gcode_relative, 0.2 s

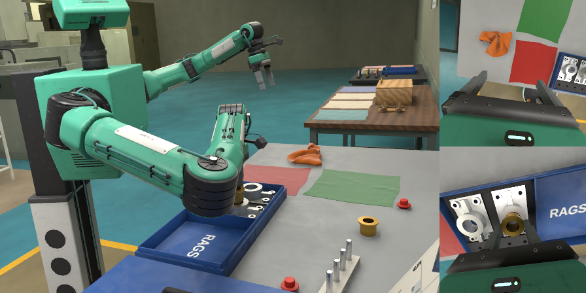R 443 -67 102, -1 -1 -100, -36 -93 1, 48. L 563 404 330, 24 -9 -97, -33 -94 0, 110. Base. Camera 507 -1120 526, -9 96 -27, 99 7 -7

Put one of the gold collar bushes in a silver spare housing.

T1 G91 G1 X-0.1 Y-0.1 Z-6.3 A0.0 B0.0 C0.0 S32.9
